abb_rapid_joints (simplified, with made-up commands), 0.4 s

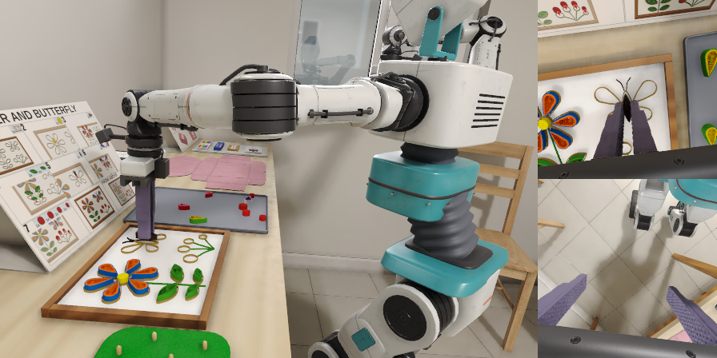R joints -16 138 44 123 -41 80 -125, 312 -203 273, 0 0 -100, 0 100 0, 128. L joints 105 96 -112 91 -91 83 44, 333 596 39, 0 0 -100, 75 -66 0, 12. Torso joints 320. Base. Camera -318 856 370, 71 -65 -28, -65 -75 9
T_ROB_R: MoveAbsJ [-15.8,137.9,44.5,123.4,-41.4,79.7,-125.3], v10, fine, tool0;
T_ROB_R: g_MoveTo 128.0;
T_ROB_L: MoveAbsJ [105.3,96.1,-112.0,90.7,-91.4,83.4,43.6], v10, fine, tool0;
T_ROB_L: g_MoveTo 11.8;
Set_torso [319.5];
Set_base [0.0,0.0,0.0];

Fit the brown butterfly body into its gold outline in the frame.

T_ROB_R: MoveAbsJ [-15.8,138.0,44.5,123.3,-41.3,79.7,-125.3], v10, fine, tool0;
T_ROB_L: MoveAbsJ [104.0,95.7,-113.1,90.3,-91.2,80.9,43.5], v30, fine, tool0;
T_ROB_L: g_MoveTo 8.1;
